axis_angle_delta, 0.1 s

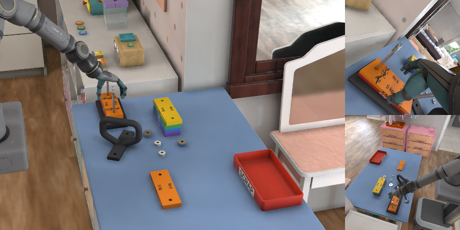R 480 272 82, 0 0 -100, 100 -1 0, 68, tips 13 -1 104, 20 80 105, 6 80 106. Base. Camera 202 -1485 1081, 24 82 -52, 96 -27 2

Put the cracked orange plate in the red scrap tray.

position: -0.1 0.0 -0.7; gripper: 6.5; thumb: 0.0 0.4 0.1; index: 0.0 -0.1 0.0; middle: 0.0 -0.1 0.0
base: 0.0 0.0 0.0
